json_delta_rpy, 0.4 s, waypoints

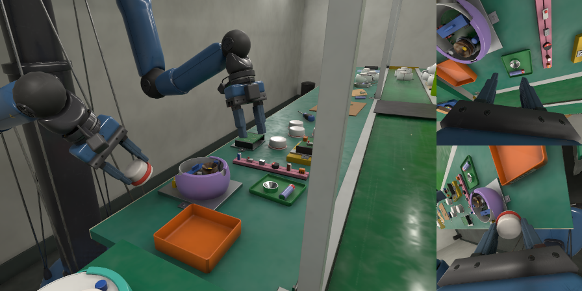R 353 -93 127, 20 57 -79, -13 -79 -60, 49. L 515 171 159, 30 -15 -94, 54 84 4, 47. Base. Camera 798 -455 383, -49 79 -36, 85 52 -2

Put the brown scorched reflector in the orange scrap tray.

{"right": {"position": {"x": -1.3, "y": -2.8, "z": -3.4}, "rotation": {"roll": 0.9, "pitch": 0.9, "yaw": -1.3}, "grip": 0.44}, "left": {"position": {"x": -19.3, "y": -25.1, "z": -7.5}, "rotation": {"roll": -12.7, "pitch": 6.8, "yaw": 33.6}}, "base": {"forward": -0.1, "left": 0.1, "turn_left": 0.0}}
